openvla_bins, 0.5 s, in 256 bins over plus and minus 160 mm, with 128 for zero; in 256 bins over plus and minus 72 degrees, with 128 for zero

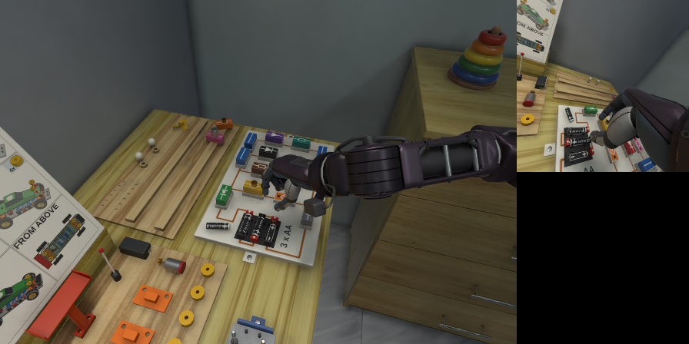R 25 45 559, -31 64 70, -58 -71 39, 12, tips 12 22 105, 13 57 106, 6 36 62, -8 34 55, -18 32 50. Base. Camera 568, 2 -72 -70

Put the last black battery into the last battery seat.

109 133 141 121 136 140 38 128 128 128 128 128 128 128 128 128 128 128 128 128 128 128 128 128 128
